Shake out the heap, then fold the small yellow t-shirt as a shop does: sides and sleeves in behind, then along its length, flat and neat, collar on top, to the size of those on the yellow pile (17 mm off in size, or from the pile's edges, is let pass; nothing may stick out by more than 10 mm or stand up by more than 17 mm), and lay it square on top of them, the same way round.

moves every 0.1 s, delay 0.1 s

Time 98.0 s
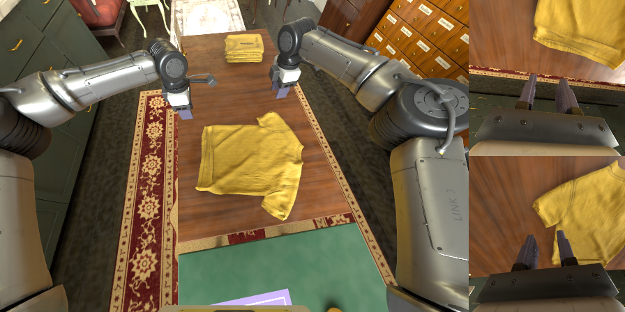C564 R539608367500600500523500403035e578557295 L458608344500600500517500402035e398555289 E500564

L505504491500481500500e499497499
L505505491500480500500
L505506491500480500500
L505507491500480500500
L504508492500480500500
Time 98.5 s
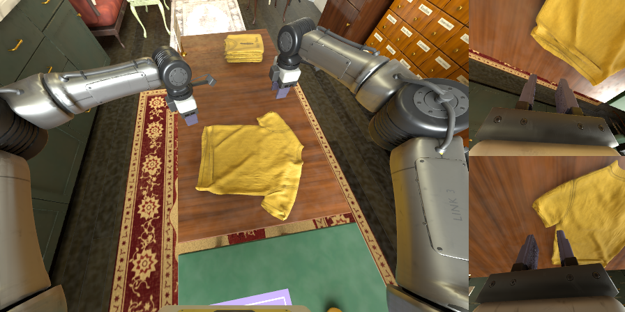C564 R539608367500600500523500403035e578557296 L461611339500600500550500413035e397555289 E500564

L504509493500480500500
L504510493500480500500
L504511494500480500500e500500500
L503511494500480500500e500500500
L503512495500480500500e500501500
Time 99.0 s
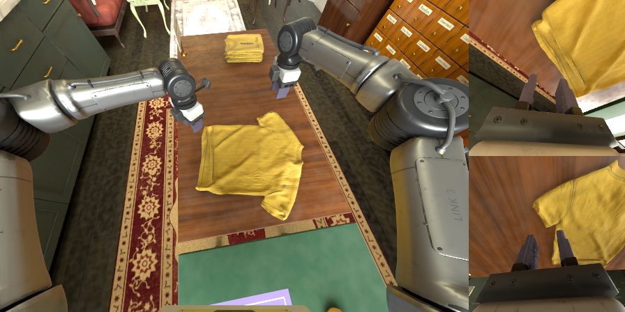C564 R539608367500600500523500403035e577557296 L463616335500600500577500436035e397556289 E500564

L503514495500480500500
L503514496501480500500
L502515496501480500500
L501516497500480500500
L501518498500480500500
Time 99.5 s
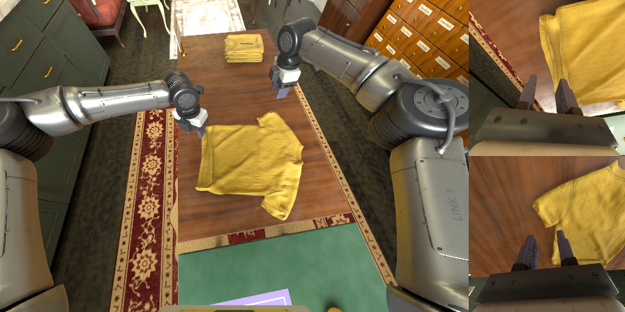C564 R539608367500600500524500403035e577557296 L464623333500600500595500467035e397558290 E500564

L501518498500481500500
L501518499500482500500
L501518499500484500500e503506502
L500520500500489500500e503507502
L500522500500494500500e503509502
